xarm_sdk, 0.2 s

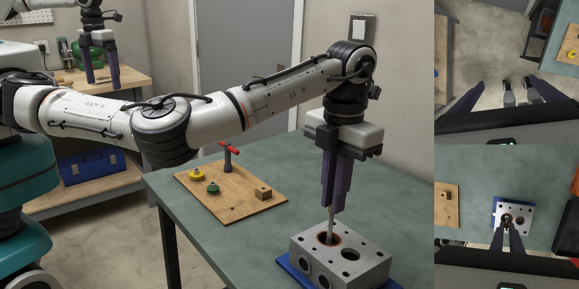R 336 -715 158, 0 0 -100, -35 -94 0, 14. L 429 101 254, 0 0 -100, 0 -100 0, 128. Camera -224 -902 535, 70 58 -41, 62 -78 -3
right.set_servo_cartesian([336.2, -714.6, 158.3, -180.0, -0.1, -20.6])
right.set_gripper_position(92)
left.set_servo_cartesian([429.4, 101.4, 254.5, 180.0, 0.0, 0.1])
left.set_gripper_position(850)

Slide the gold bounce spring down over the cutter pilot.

right.set_servo_cartesian([336.2, -714.6, 139.8, -179.9, -0.2, -20.6])
right.set_gripper_position(2)
left.set_servo_cartesian([429.5, 101.2, 254.4, 180.0, 0.0, 0.1])
